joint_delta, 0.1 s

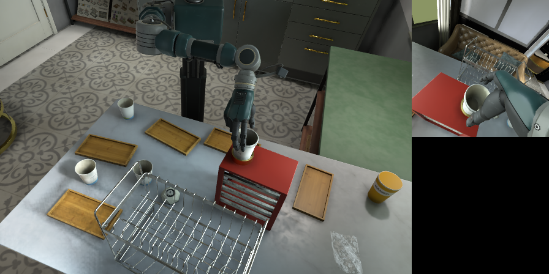R joints 104 -2 -94 67 -117 83 -77, 658 166 342, 16 21 -96, 89 -45 5, 95, tips 15 -8 124, 24 102 125, 6 103 125, -10 40 65, -22 38 58. Torso joints 786. Base. Camera 1241 6 947, -69 5 -73, 2 100 5

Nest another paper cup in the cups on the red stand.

R518497510491513511485499t500500500i500500500m500500500r500500500l501500501 B500500500
